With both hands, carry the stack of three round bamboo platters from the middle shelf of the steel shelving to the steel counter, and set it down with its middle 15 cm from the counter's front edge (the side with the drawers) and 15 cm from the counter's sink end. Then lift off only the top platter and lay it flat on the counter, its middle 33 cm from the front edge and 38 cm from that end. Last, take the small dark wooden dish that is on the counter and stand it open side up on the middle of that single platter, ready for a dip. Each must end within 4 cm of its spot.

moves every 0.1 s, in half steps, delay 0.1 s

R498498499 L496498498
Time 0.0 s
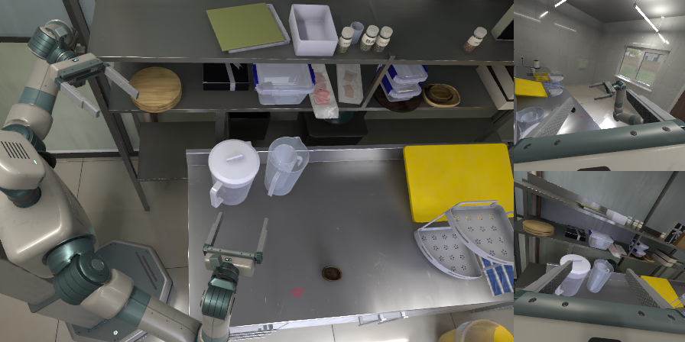C561 R518749343524527593596477482128e493813262 L429698400579515441448465422128e350740501

R498494499 L496494498
R496482498e501486503 L496482498e502488501
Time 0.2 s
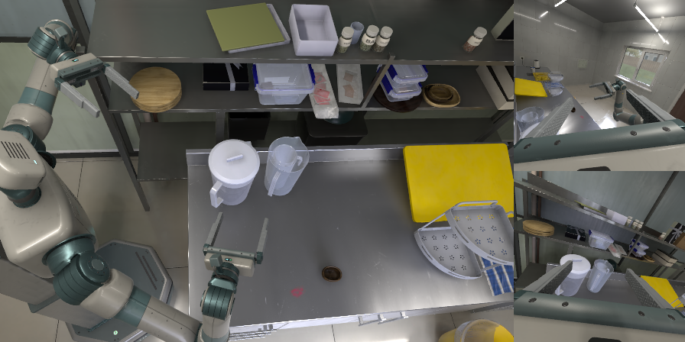C561 R518749343524527593596477482128e493813262 L429698400579515441448465422128e350740501

R496466498e499470502 L498468499e502472501
R496450498e500452500 L498450499e502456501
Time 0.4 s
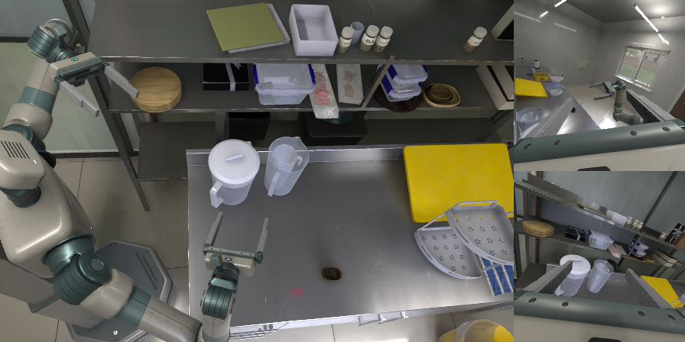C561 R518747343524527593596477482128e493811262 L429696400579515441448464422128e350738501

R496438498e504440500 L496438498e504446500
R496436498e506438501 L496436498e504444500
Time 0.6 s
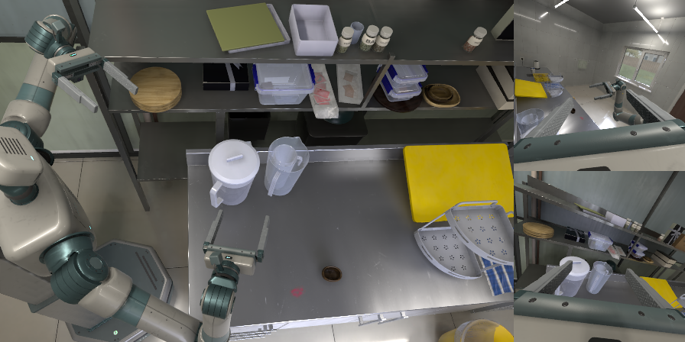C561 R518742343524527593596477482128e493806261 L429691400579515441448465422128e351733501

R498438499e506440501 L496438498e504446500
R498444499e502448501 L498446499e503450499
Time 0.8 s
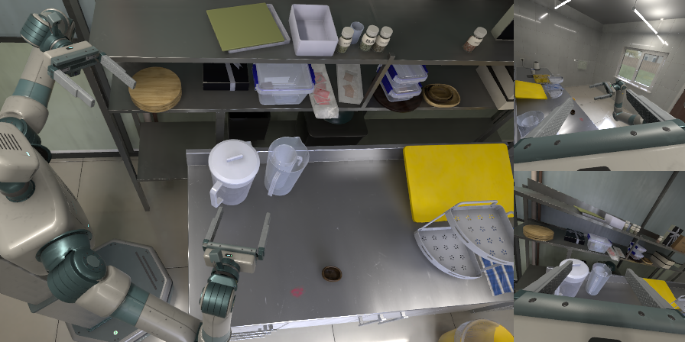C561 R518736343524527593596477482128e494800261 L429685400579515441448465422128e351728501

R498448499e499452502 L498450499e500454500
R496448498e499452502 L496450498e500454500
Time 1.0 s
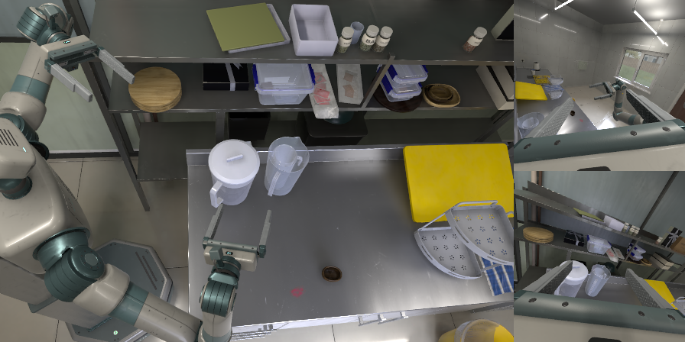C561 R518733343524527593596477482128e494798261 L429682400579515441448465422128e351725501

R496450498e498454504 L496450498e500454500
R496448498e499450502 L496448498e502452501
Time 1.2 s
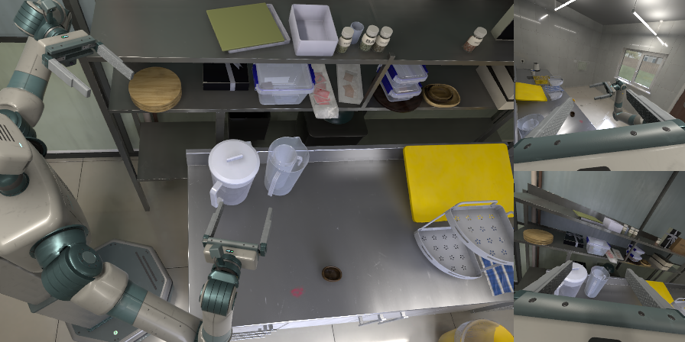C561 R518729343524527593596477482128e494793261 L429678400579515441448464422128e351721501

R498452499e497454503 L496452498e499456502
R498462499e491464505 L496464498e495464502
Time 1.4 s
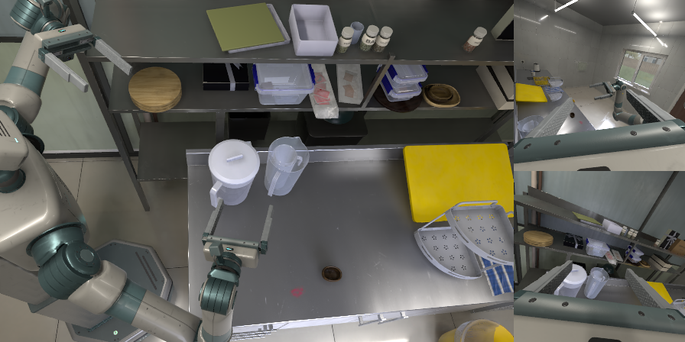C561 R518723343524527593596477482128e494787261 L429672400579515441448465422128e351714501

L496480498
hold
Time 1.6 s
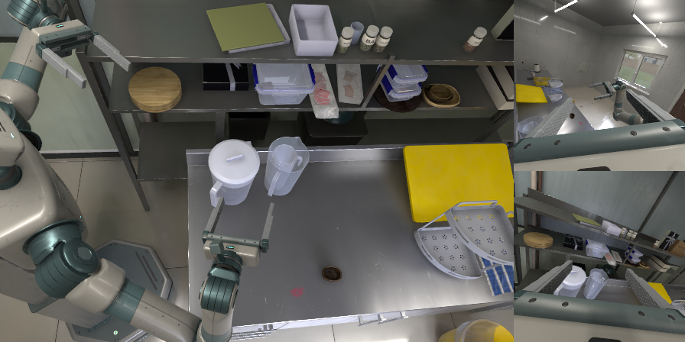C561 R518721343524527593596477482128e493784262 L429670400579515441448464422128e350712501

hold
L498496499
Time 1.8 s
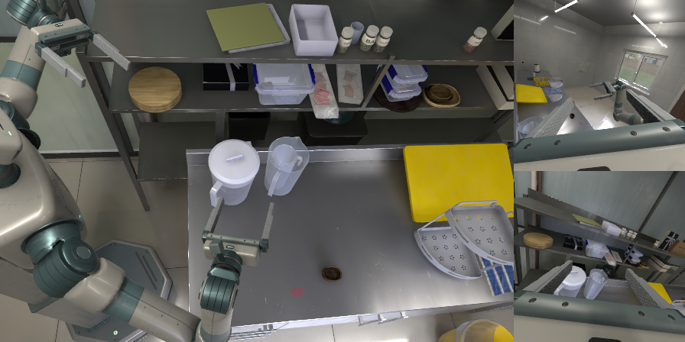C561 R518721343524527593596477482128e492785262 L429670400579515441448465422128e350712501

hold
hold
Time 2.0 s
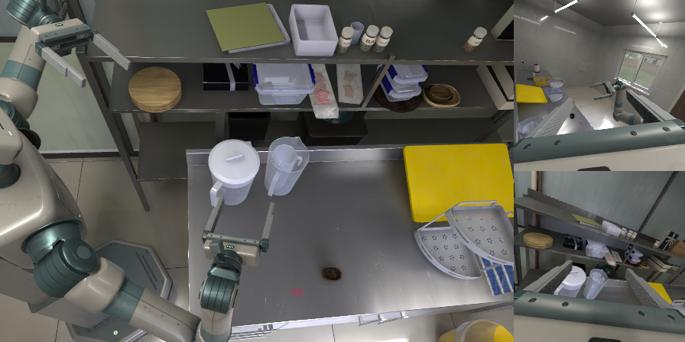C561 R518721343524527593596477482128e493785262 L429670400579515441448464422128e350712501

R492500508499498502460 L492500499495500507490
R488506517498496504460 L487506501486502516500
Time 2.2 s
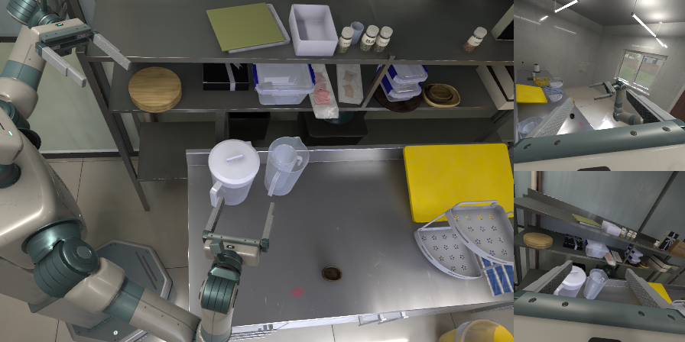C561 R518721343524527593596478482127e493784262 L429670400579515441449463422118e350712501

R480514535496490509460 L477514503475504533500
R473522552493486512500 L465522504463506549500
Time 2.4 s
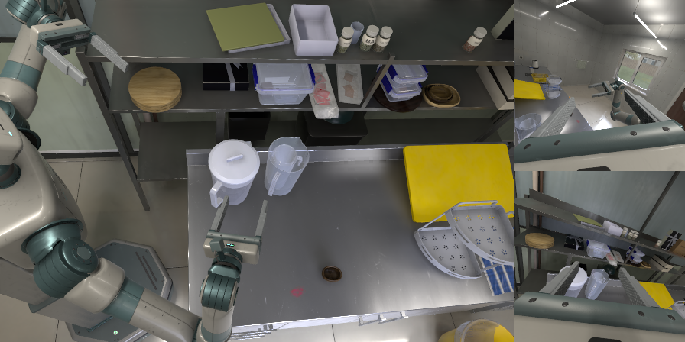C561 R517722345522528593596479483086e493784262 L428671400578517439450458424118e349712501

R463530569490482518500 L451528507454508565500
R457536577488480519500 L440534507449508576500
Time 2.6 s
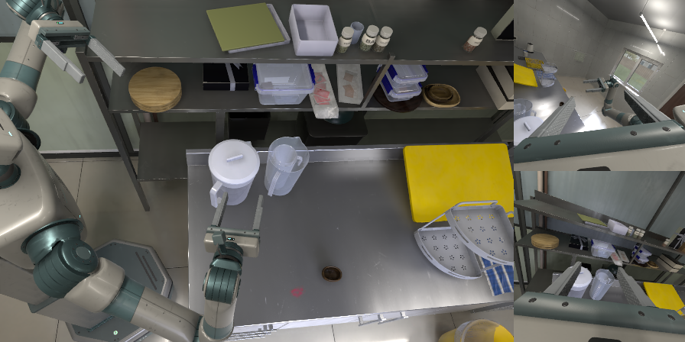C561 R514725351515532594598484490087e495784265 L424673401572523435460437434118e346713502

R455538583487478520500e522494553 L431536507447508581500
R453538582485476520500e524494561 L424538508447506586500
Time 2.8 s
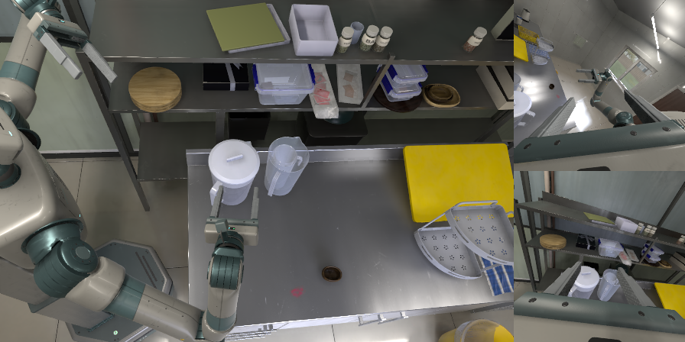C561 R512727357509535593599488495087e495783267 L420676401566527430471423443118e344714502

R453538582485476520500e523492567 L418536508449506587500
R454538580483478519500e520490568 L415534509451506588500
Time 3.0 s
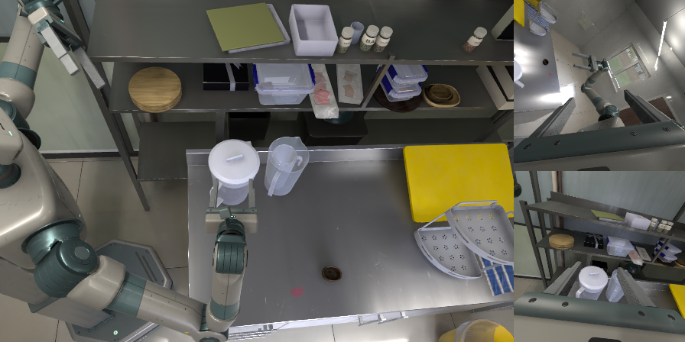C561 R507732366497541591600496505087e499782275 L412680402555532423498408460118e337717502

R454538580481478518500e521488571 L413532510451506588500
R455538578480478515500e520486574 L412532512453504588500
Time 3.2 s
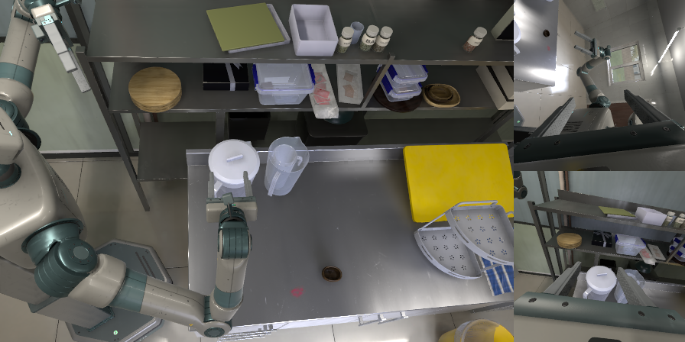C561 R503735373489546588599502511087e500782280 L405683403545533417523406475118e330720501

R455538578478478515500e518486578 L411530513453504588500
R455538578478480515500e520476563 L411526513453502588500
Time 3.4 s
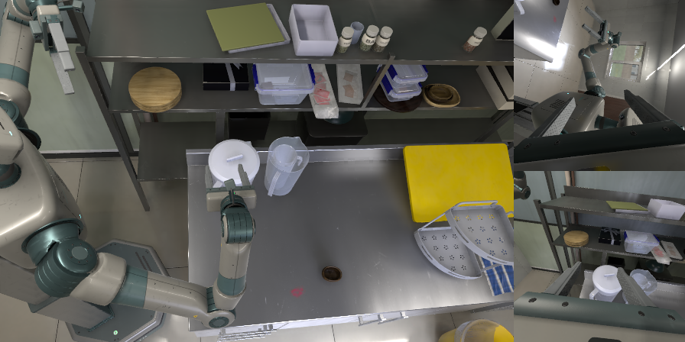C561 R500738379483549585598506516087e501781284 L399685405538532413541410484118e326721500

R455538578477480514500e523466552 L413526514451502588500
R456538575475482513500 L417524516449500587500
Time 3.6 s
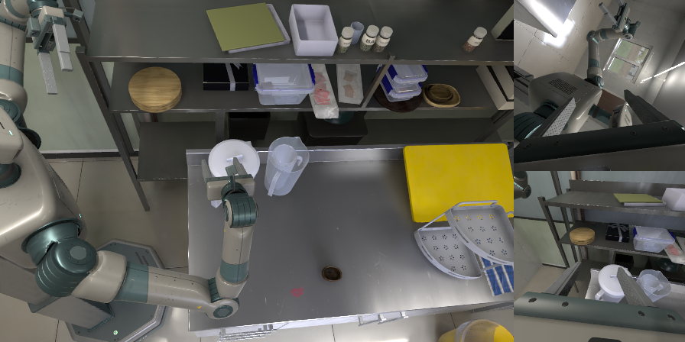C561 R497742386475554580597512522087e503779290 L391688406529528409564423497118e317723498

R457538573475484513500 L421524516447500586500
R457538573475484513500e514472574 L426526515443498584500
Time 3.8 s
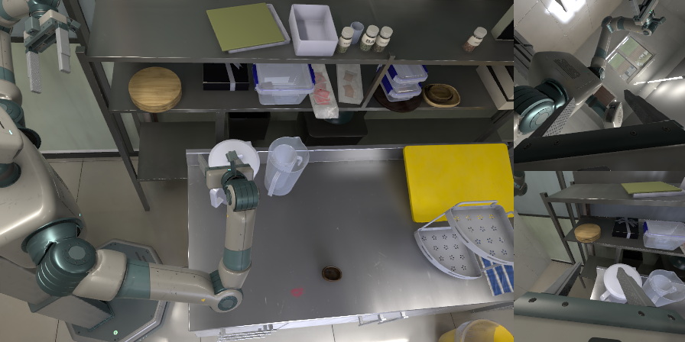C561 R493745393468559574595518526087e505776294 L384690408523520405582443508118e304723494

R456540575475486513500e514466567 L432530516442496582500e350416399
R459538574475490513500 L441534516439494578500e371408395
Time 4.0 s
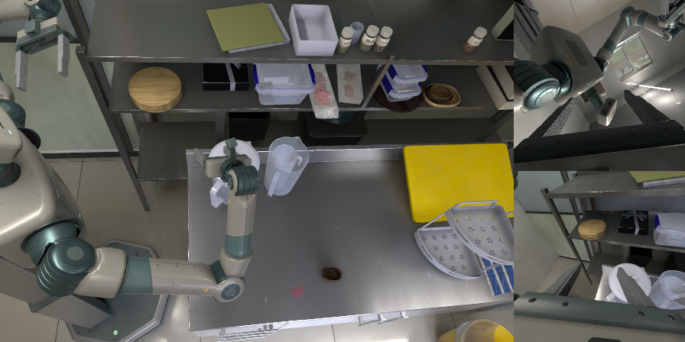C561 R488750402461564566592526530087e507772304 L377694410520505402595475518118e281714482

R461538575477494514500 L448540514435494574500e404416405
R463538575478498515500 L458548516430494570500
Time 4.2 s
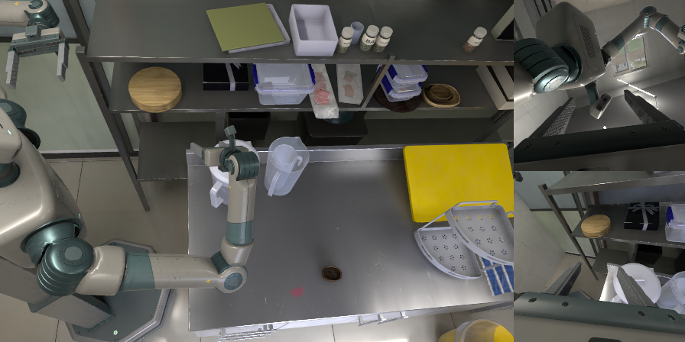C561 R485752407457567561590530530087e507771307 L373696412522495403597495522118e276709477

R462536577481500518500 L470560524424498563500
R461534579485502520500 L485568530419502554500
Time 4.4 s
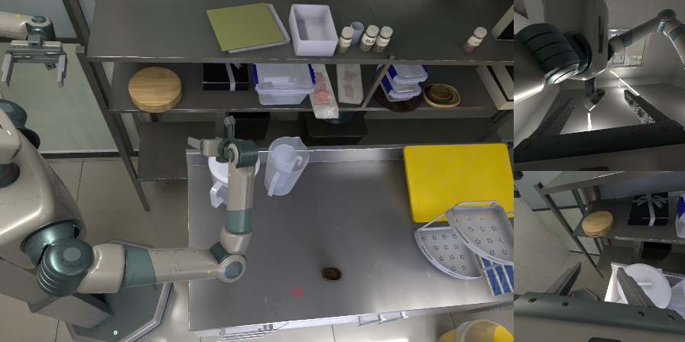C561 R482756414454568556589536529087e507770314 L369701414527479406595520522118e269702469

R460534581488506519500 L500576539412506542500
R461534583490508518500 L517580547408508530500
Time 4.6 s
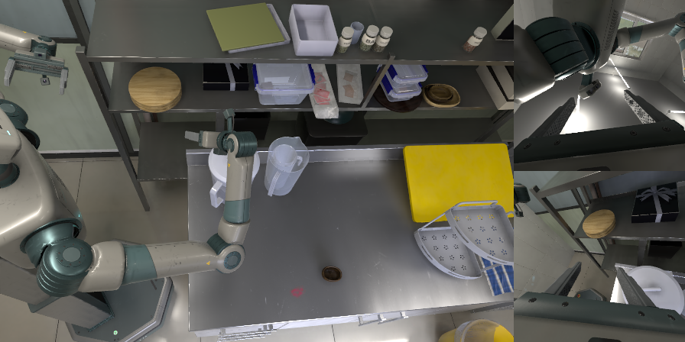C561 R478760423449568553586545526087e504770324 L368709418532454417590543511118e271701471

R461532583493510516500 L534580552404508519500
R462530582496512518500 L549580557403504512500
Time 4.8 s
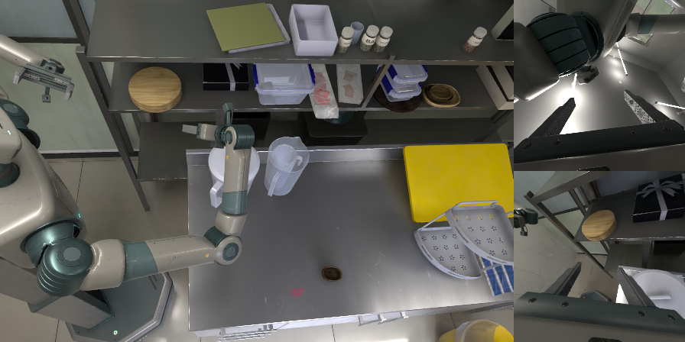C561 R475762429447567552584549523087e503771327 L370714422533439428587549499118e274706475

R462530582499514517500 L564580559403500508500
R463530580500514515500e459528554 L575582559404496506500
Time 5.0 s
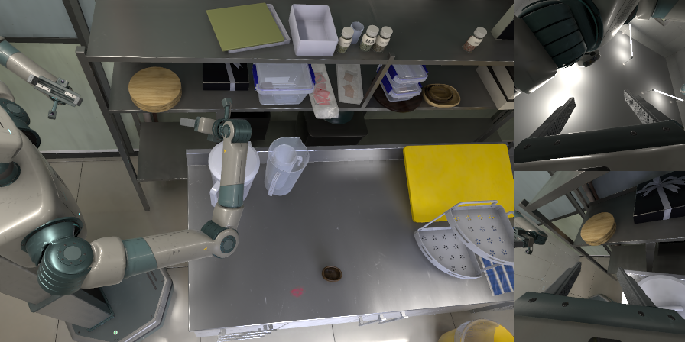C561 R472765437445565553582554519087e500772332 L374721427535421449585549483118e283721483

R464530582501514512500 L583584560402490505500
R466530583504514511500 L589586565402486505500
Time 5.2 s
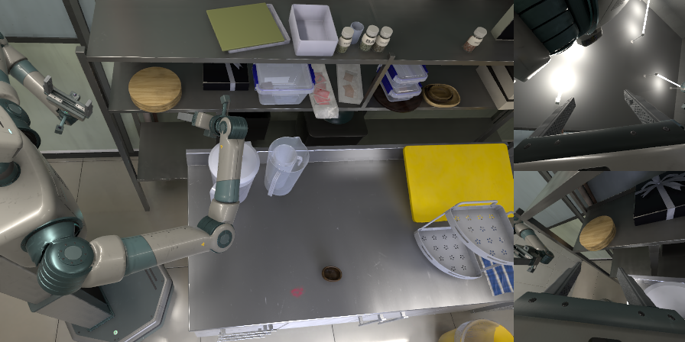C561 R468769446444562556580558515087e495776339 L383730434537409482585541467118e298749488

R465532585505514509500 L592588573401482502500
R465534585505514509500 L592590580401480502500
